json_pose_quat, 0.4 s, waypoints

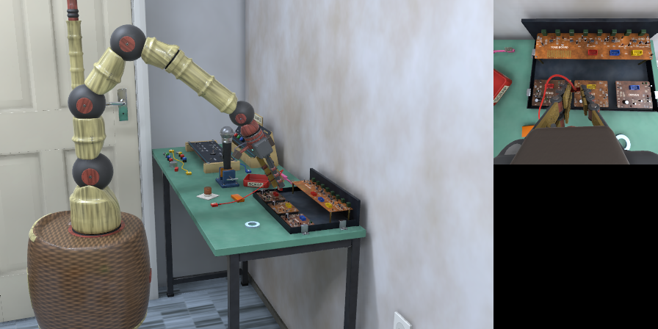R 643 43 97, 46 13 -88, 26 -97 0, 19. Base. Camera 343 -1860 707, 10 96 -27, 99 -10 0
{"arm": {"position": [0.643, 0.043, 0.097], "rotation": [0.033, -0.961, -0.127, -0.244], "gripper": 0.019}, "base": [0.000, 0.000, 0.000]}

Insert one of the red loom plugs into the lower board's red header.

{"arm": {"position": [0.640, 0.116, 0.089], "rotation": [0.021, -0.968, -0.048, -0.247], "gripper": 0.000}}
